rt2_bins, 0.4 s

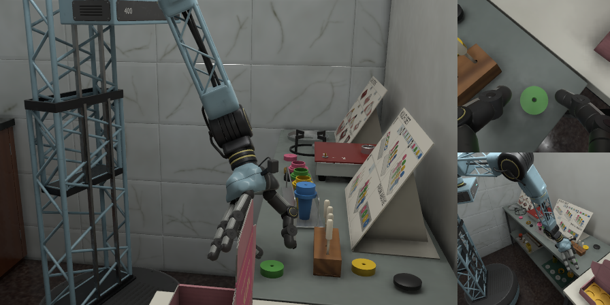R 764 -374 65, 53 -34 -78, -52 -85 2, 60, tips 0 -43 176, 30 124 157, 0 40 178, -30 124 157. Camera 1111 -1269 527, -43 86 -27, 89 45 0

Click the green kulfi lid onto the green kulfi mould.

0 126 126 113 128 128 128 155 128 128 128 128 128 128 128 128 128 128 128 128
